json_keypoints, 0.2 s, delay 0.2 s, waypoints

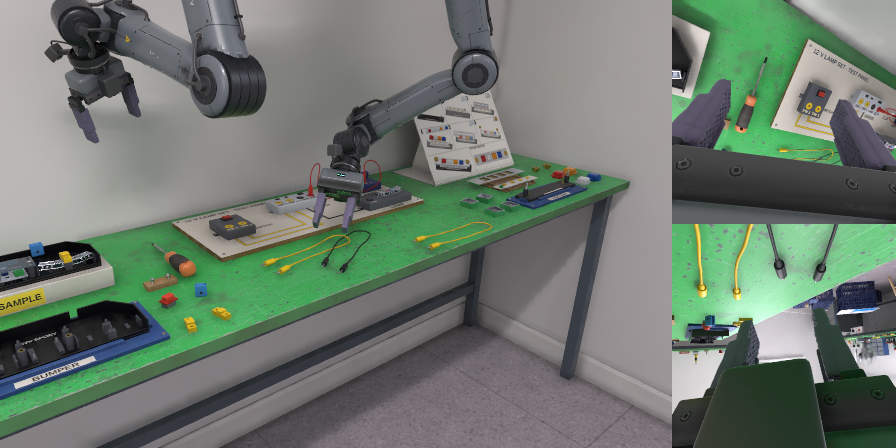R 55 -37 883, -56 49 -67, -60 -80 -8, 54. L 216 367 1098, 36 -19 -91, 45 -82 35, 94. Base. Camera -950 412 1320, 84 -39 -37, -41 -91 2
{"right": {"points": [123.0, -95.4, 963.4, 77.5, -7.3, 886.4, 33.5, -66.0, 880.5]}, "left": {"points": [172.8, 389.5, 1208.1, 241.3, 320.0, 1118.0, 190.0, 413.8, 1078.6]}, "base": [0.0, 0.0, 0.000]}

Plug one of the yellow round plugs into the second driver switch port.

{"right": {"points": [113.4, -90.3, 946.0, 66.4, -3.6, 868.5, 19.6, -60.4, 868.1]}, "left": {"points": [173.1, 389.5, 1207.7, 241.6, 319.8, 1117.7, 190.3, 413.6, 1078.2]}}
